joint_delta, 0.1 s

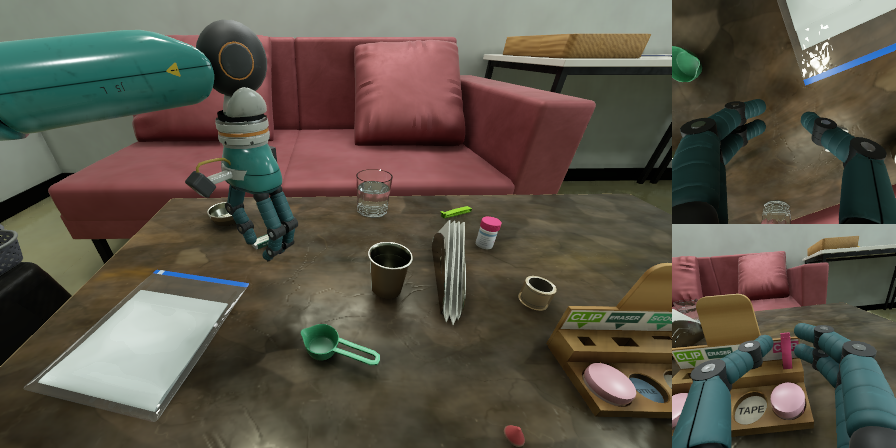R joints 2 42 -8 101 46 29 81, 451 -370 96, 99 16 -1, 16 -99 -3, 20, tips 0 -20 146, 12 18 147, -12 18 146. L joints 66 53 -37 105 -121 96 119, 489 213 92, -1 -1 -100, 39 92 -1, 35, tips 0 26 145, 12 -26 146, -12 -26 146. Torso joints 278. Base. Head 14 32. Camera 172 21 340, 83 20 -52, 24 -97 0

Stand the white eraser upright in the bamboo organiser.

R500500500500500500500499t500500500i500500500m500500500 L542505481379515451299502t500502501i500500501m500500501 B500500500
